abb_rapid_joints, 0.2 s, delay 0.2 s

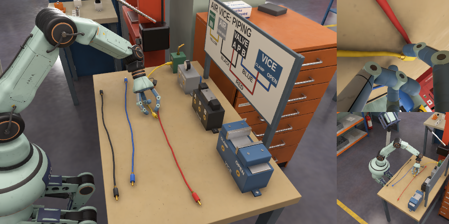R joints -25 27 93 -48 69 128, 502 59 10, 13 -63 -76, 17 -74 65, 36, tips 0 29 102, 22 12 146, -21 13 146. Torso joints 106. Base. Camera 342 -771 711, 22 73 -64, 96 -28 1
MoveAbsJ [-24.6,26.9,93.0,-48.3,69.0,128.3], vmax, fine, tool0;
g_MoveTo 36.4;
Set_thumb [0.0,28.7,102.1];
Set_index [22.0,12.3,146.1];
Set_middle [-21.2,12.5,146.4];
Set_torso [106.4];
Set_base [0.0,0.0,0.0];

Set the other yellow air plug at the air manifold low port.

MoveAbsJ [-23.5,26.7,93.1,-48.5,68.2,127.6], vmax, fine, tool0;
g_MoveTo 36.1;
Set_thumb [0.0,28.6,102.1];
Set_index [21.9,12.3,146.1];
Set_middle [-21.1,12.5,146.7];
Set_base [-0.2,0.0,0.0];
